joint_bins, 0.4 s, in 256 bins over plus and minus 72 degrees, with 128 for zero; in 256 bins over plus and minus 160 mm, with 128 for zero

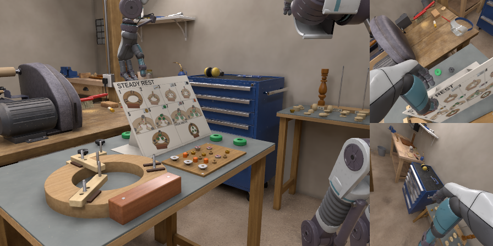R joints 113 22 -60 113 67 -115 78, 600 54 573, 0 0 -100, 100 0 0, 119, tips 21 -14 152, 30 130 154, 6 130 155. L joints -12 147 -68 104 39 33 125, 264 789 280, -31 -34 -89, -60 -65 46, 40, tips 22 -28 153, 33 -88 154, 9 -89 154. Torso joints 517. Base. Camera -887 663 373, 97 -5 -24, -5 -100 0

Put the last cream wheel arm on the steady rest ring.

128 128 128 128 128 128 128 255 128 128 128 128 128 128 128 128 128 156 126 124 136 128 105 117 87 128 128 128 128 128 128 128 128 128 128 128 128 128
